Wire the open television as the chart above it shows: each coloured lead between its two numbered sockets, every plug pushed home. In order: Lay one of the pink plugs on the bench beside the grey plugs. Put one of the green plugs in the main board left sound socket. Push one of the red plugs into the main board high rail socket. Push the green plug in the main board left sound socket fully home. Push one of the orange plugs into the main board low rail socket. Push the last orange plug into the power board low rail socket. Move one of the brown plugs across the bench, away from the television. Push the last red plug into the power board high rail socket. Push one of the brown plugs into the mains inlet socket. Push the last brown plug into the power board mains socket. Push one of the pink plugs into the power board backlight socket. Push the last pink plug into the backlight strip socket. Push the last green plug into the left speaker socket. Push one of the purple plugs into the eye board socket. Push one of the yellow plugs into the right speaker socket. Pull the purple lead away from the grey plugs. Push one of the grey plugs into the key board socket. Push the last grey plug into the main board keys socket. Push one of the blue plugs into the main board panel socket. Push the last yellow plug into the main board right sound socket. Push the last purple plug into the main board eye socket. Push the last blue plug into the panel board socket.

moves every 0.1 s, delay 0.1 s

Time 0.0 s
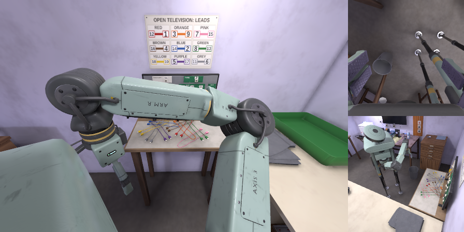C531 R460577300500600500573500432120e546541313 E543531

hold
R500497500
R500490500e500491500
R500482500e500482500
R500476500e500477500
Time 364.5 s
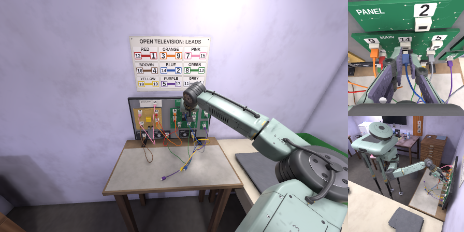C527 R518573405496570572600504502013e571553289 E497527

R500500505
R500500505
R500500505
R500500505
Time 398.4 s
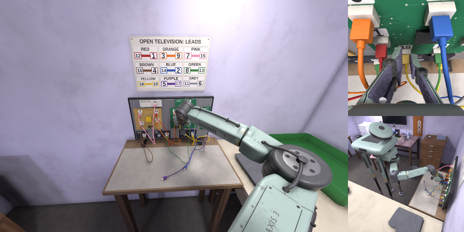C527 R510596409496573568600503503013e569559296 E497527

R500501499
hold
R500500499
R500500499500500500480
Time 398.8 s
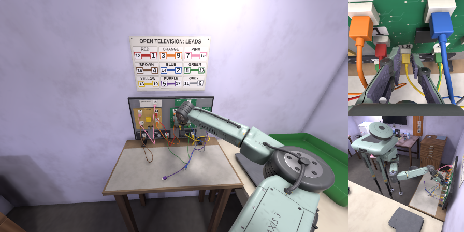C527 R510597408495572569600503503020e570560296 E497527

hold
hold
hold
hold
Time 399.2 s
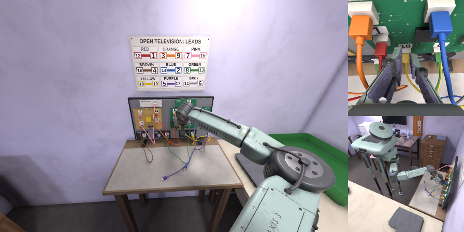C527 R510597408495572569600503503013e570560295 E497527

hold
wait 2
R500501501498500500500
R499501502495500500500
R499501503497501500500
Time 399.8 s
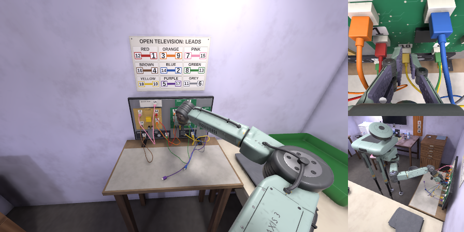C527 R510597408495573568600504503013e569560296 E497527

R499502504503501500500
R499502504506500500500
R499502506
R499502507
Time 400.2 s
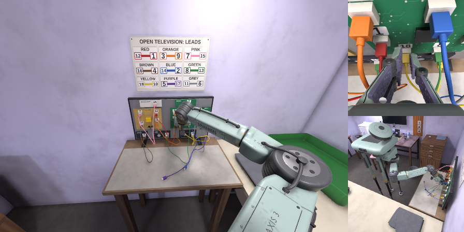C527 R510597408496572569600503503013e569560297 E497527

R499502508
R499502510
R499502511e497500504
R500502501500500500500
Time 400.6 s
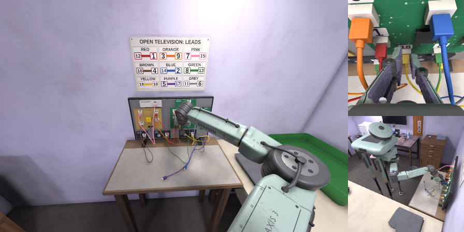C527 R510597409496573568600503503013e569560297 E497527

R500502501501501500500
hold
R499502502500500501500
hold
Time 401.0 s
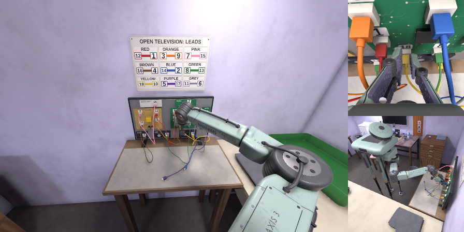C527 R510597409496572569600503502013e569559296 E497527

hold
R500501500500500500500
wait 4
R500500500
hold
hold
hold
R500500500500500500510
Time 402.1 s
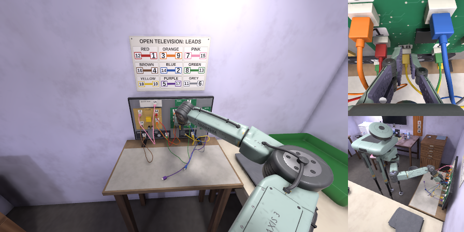C527 R510597408496572569600503503013e569559296 E497527

R500500500500500500509
hold
hold
R500500499
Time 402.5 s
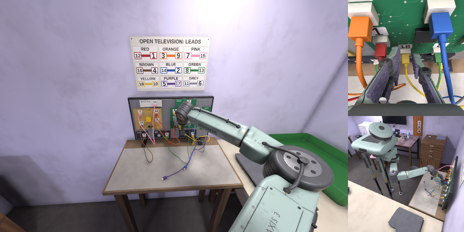C527 R510597408496572569600503503022e569559296 E497527

R500500494501500500500
R500499486
R501496473
R503493461500500501500e516493470
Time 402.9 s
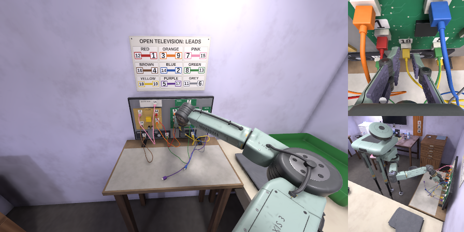C527 R510596404496571570600503503022e571559294 E497527

R504492451500498501500e519492461
R503493448499493501500e521499457
R501496450499483501500e524514454
R500499455498472502500e524530456
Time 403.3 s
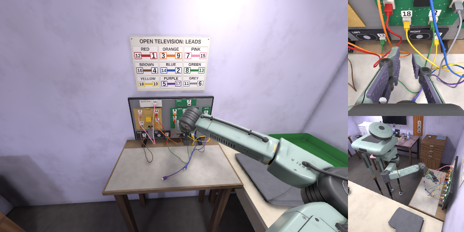C527 R511593384491571569599504509022e578557279 E497527

R499502461497463502500
R496505466497457503500
R491511472497456503500
R487517476496455502500e499546517
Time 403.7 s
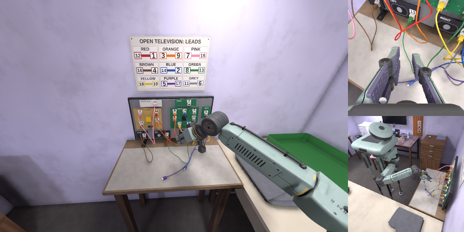C527 R510595368455573552581508559022e587574265 E497527

R484522480496455501500e492535529
R482526481496455500500e487530537
R480528482496455500500e482522544
R480528483496456499500e479513546
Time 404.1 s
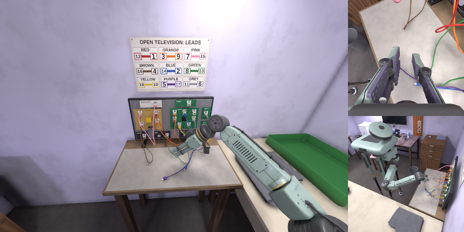C527 R504605359434574512530512594022e584591275 E497527

R479527482496456498500e475507548
R480527483496458498500e472505547
R483528486497464498500
R488527489498474498500
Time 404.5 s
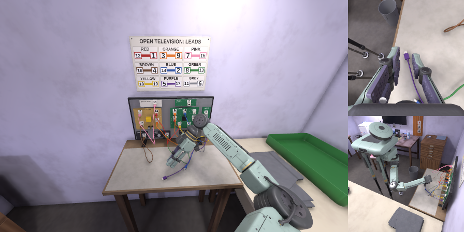C527 R496615352442575468471518594022e575595293 E497527

R493522493499485498500
R497515497500494499500
R499507500
hold
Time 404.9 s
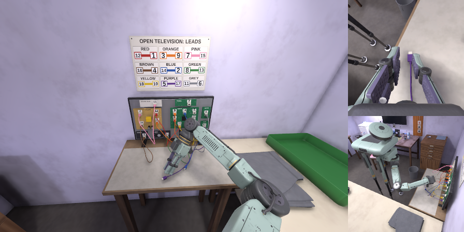C527 R493623349450575457454519586022e569598301 E497527

R500500500
hold
R499503500499500500500e499496501
R495513500498499499500e498492503
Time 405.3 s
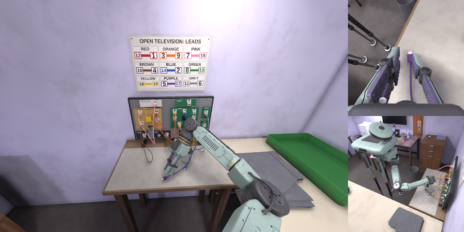C527 R493624349450575457454519587022e569599301 E497527

R493521499498498499500e498494503
R494522499499498499500e497500504
R497515499e499502501
R499508499e500504499
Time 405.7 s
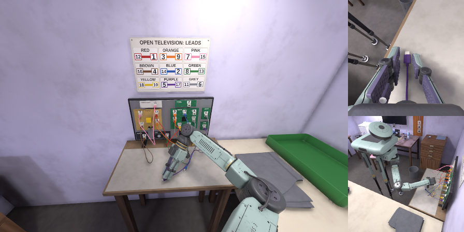C527 R491633349452575453452522585022e568598302 E497527

hold
hold
R500500500500500500478
hold
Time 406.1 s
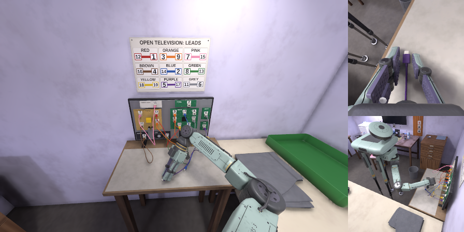C527 R491634349452575454452522585022e568600301 E497527

hold
hold
hold
hold
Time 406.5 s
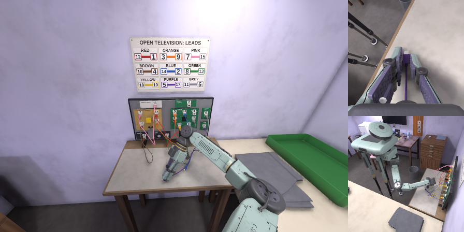C527 R491634349452575454452522585013e568600302 E497527

hold
R501494501
R501487501
R502482501
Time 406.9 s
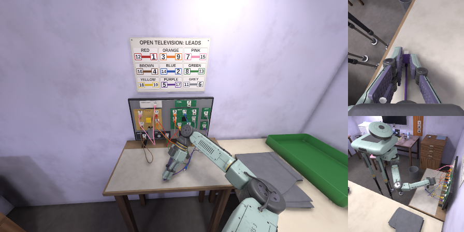C527 R491633349452575454452522585013e568599302 E497527

R502481501
R501486501e500490502
R500494501499500500500
hold
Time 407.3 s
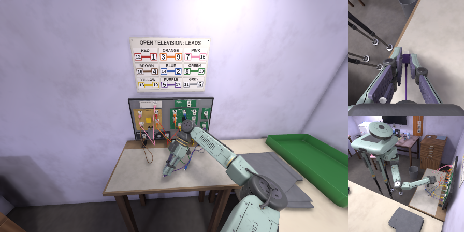C527 R491626349453575454452522585013e568596302 E497527

hold
R501493499500505500500
R503484500500512500500
R510473502501521501500
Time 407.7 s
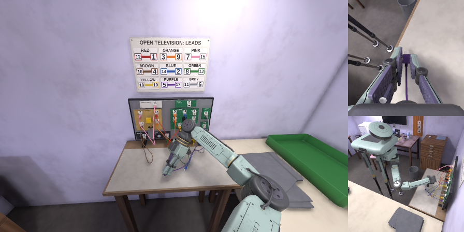C527 R492624349450575456456523587013e569595302 E497527

R516464503501527501500e525487466
R525458506501532501500e528480458
R530457508500532501500e524478459
R534458510500532501500e521481459
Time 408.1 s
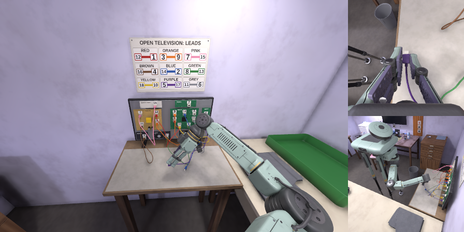C527 R500609351437575480494521598013e578589289 E497527

R535459513501533501500e517478459
R534462516501533501500e513476462
R535463519501533501500
R535463521501532500500
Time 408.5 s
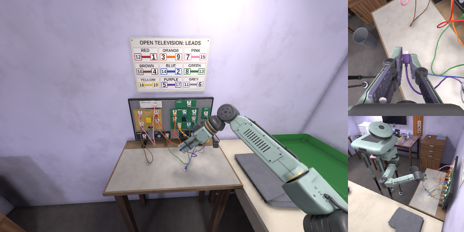C527 R514592357434574513540520589013e585580272 E497527

R533466523501532500500e502470476
R529470529501533500500e498465482
R523477535501533500500e495466490
R515486542501533499500e490464501
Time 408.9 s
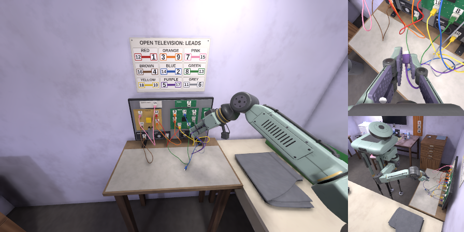C527 R527578368447574542577520561013e586567262 E497527

R511491549502533499500e486462510
R510495550502530499500e486475522
R511497547501526499500e489493531
R508499542501519499500e489499533
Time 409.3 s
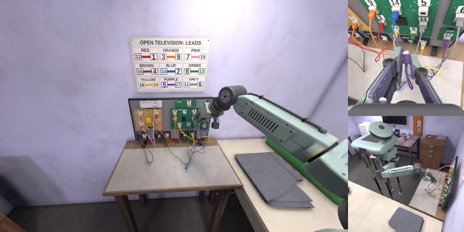C527 R533574388472574562596518522013e581553267 E497527

R505501536501512499500e489497527
R502501525501506499500
R500501514
R499501506
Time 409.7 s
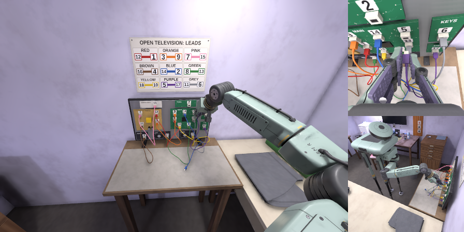C527 R535574401482573566598518507013e577553278 E497527

hold
hold
R499501500
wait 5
R500501502
R499501504499500501500
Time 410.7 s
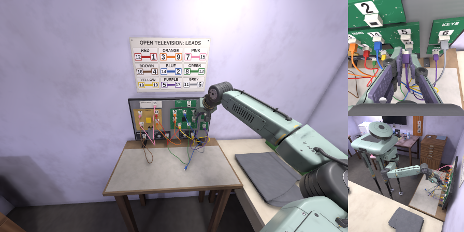C527 R534574402482573566598517507013e576553280 E497527

R498501505499500502500
R498500506
R500500506500500501500
R500500506
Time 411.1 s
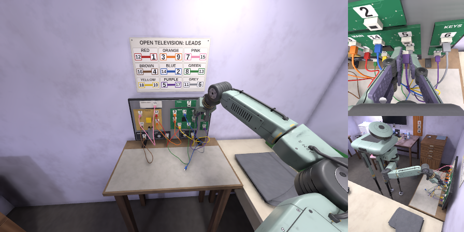C527 R534575404481573565598519507013e575554282 E497527

R499500506
R499500506
R500500505
R500500505
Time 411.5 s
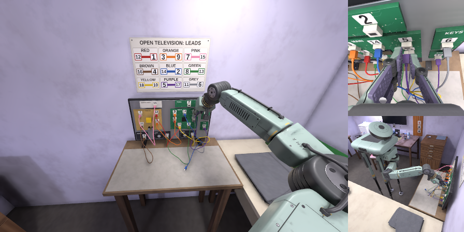C527 R534575406481573565598520507013e575554284 E497527

R500500505
R500500505
R500501505
R499501505502501500500e499498500
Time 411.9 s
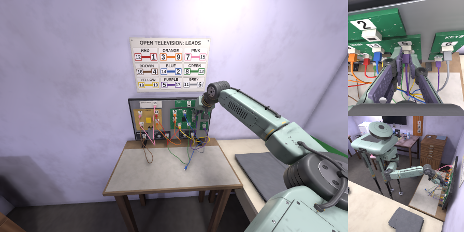C527 R534575408480574565598520507013e574555286 E497527

R499501505503501501500e501499497
R499501506505501501500
R499501506506501500500
R499501507505501500500
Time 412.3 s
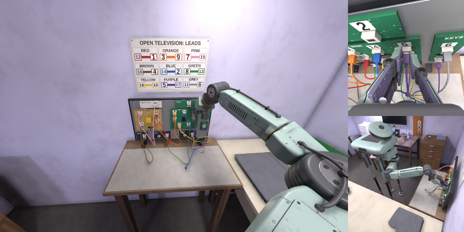C527 R534575409481572567598520507013e574554286 E497527

R499501508
R499502507
R499502508502500500500
R499502509
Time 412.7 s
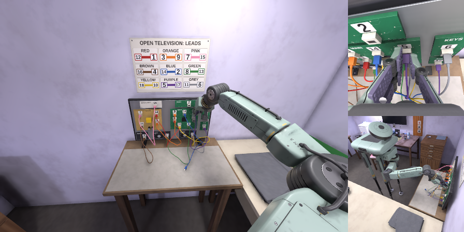C527 R534575410481570569598520507013e574555285 E497527

R498503510
R498503511
R500502502500500500500
R499503502501500500500
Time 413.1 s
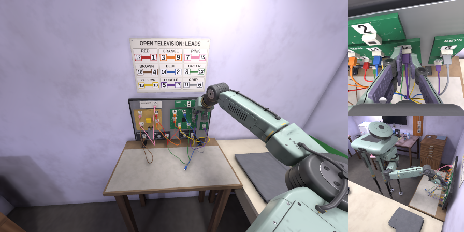C527 R534574410481570569598520507013e574555286 E497527

hold
hold
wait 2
R500501501
hold
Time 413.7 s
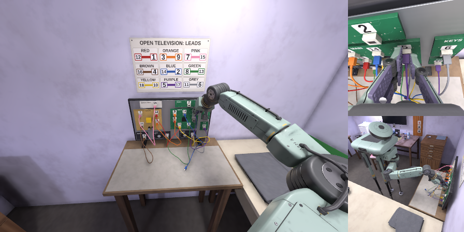C527 R534574410481570569598520507013e575555285 E497527

hold
hold
R500500500
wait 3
R500500500500500500510
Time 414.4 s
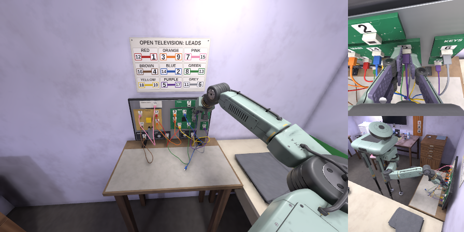C527 R534574409481570569598520507013e575555285 E497527

R500500500500500500509
hold
hold
R500501500500500500524
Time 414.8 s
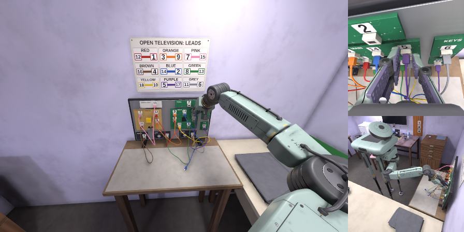C527 R534574409481570569598520507022e575555285 E497527

R500500497
R500500492501501500500
R501498481
R502495468501500501500e512497470
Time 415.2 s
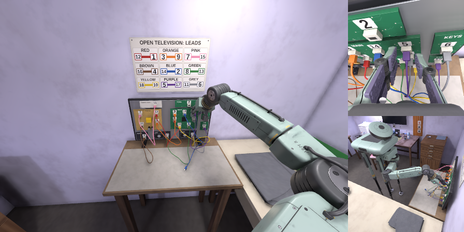C527 R534574407482569570598519506037e576555283 E497527

R502493457500499501500e514497462
R502492450499497500500e514498458
R499497452498490498500e513508465
R496505460497480497500e512521480
